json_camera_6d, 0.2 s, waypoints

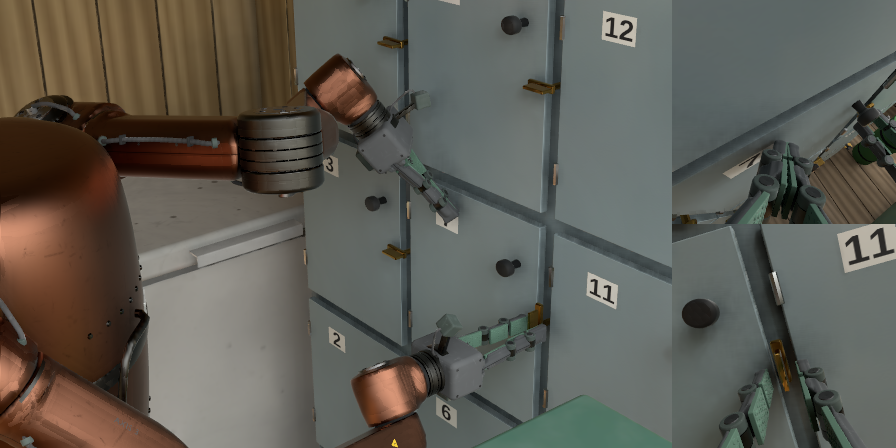R 281 160 1666, 82 -26 52, 58 31 -76, 28. L 175 -23 1766, 64 70 30, -15 50 -85, 0. Camera 1844, -4 -92 -40
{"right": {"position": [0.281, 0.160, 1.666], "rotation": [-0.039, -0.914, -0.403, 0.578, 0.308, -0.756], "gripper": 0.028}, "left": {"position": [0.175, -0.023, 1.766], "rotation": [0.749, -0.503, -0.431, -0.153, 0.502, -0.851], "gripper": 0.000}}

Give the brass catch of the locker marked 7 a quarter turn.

{"right": {"position": [0.282, 0.161, 1.668], "rotation": [-0.045, -0.917, -0.397, 0.577, 0.300, -0.760], "gripper": 0.000}, "left": {"position": [0.175, -0.023, 1.766], "rotation": [0.749, -0.503, -0.431, -0.153, 0.502, -0.851], "gripper": 0.000}}
